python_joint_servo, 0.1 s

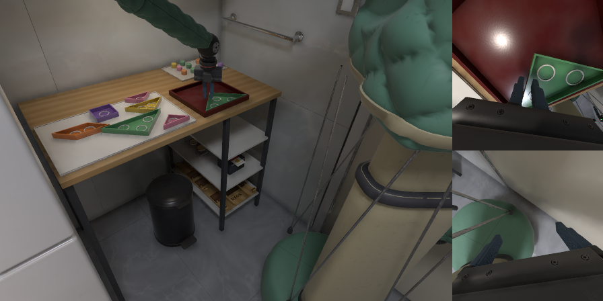R joints -50 7 -5 86 -14 -13 25, 23 -272 448, 40 -1 -92, -4 -100 -1, 110. L joints 40 86 -82 120 63 -57 38, 446 536 890, 0 0 -100, -7 -100 0, 16. Torso joints 890. Base. Camera -589 511 1405, 79 -5 -62, -3 -100 4
right.servo_j([-0.873, 0.128, -0.091, 1.500, -0.246, -0.222, 0.432])
right.gripper.move(0.110)
left.servo_j([0.701, 1.507, -1.430, 2.099, 1.102, -0.992, 0.658])
left.gripper.move(0.016)
torso.move(0.890)
base.move(0.000, 0.000, 0.000)

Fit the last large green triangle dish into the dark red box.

left.servo_j([0.703, 1.571, -1.418, 2.138, 1.135, -0.988, 0.623])
